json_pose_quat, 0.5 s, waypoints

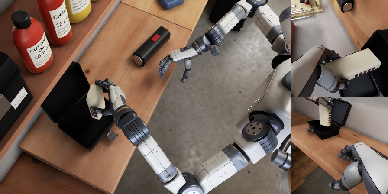R 400 50 77, -10 52 -85, 89 43 16, 67, tips 15 6 124, 21 88 125, 4 88 125, -12 89 122, -27 90 109. L 559 324 174, 84 21 -50, -24 97 0, 57, tips 17 -16 124, 21 -89 128, 4 -87 126, -12 -87 122, -28 -88 110. Camera 276 623 981, 17 -43 -89, -86 -50 8
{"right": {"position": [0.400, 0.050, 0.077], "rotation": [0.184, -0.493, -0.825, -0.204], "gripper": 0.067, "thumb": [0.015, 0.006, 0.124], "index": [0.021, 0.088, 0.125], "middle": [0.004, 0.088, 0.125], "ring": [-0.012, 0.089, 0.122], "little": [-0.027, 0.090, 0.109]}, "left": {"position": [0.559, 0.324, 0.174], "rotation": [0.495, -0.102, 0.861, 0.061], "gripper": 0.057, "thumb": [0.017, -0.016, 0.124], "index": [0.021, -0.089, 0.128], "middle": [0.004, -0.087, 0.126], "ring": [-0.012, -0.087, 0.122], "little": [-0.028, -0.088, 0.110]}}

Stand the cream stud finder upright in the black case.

{"right": {"thumb": [0.015, 0.007, 0.125], "index": [0.020, 0.087, 0.125], "little": [-0.027, 0.091, 0.109]}, "left": {"position": [0.558, 0.330, 0.141], "rotation": [0.495, -0.106, 0.860, 0.062], "gripper": 0.042, "thumb": [0.013, -0.038, 0.119], "index": [0.021, -0.087, 0.128], "middle": [0.005, -0.071, 0.123], "ring": [-0.013, -0.083, 0.122], "little": [-0.028, -0.089, 0.110]}}
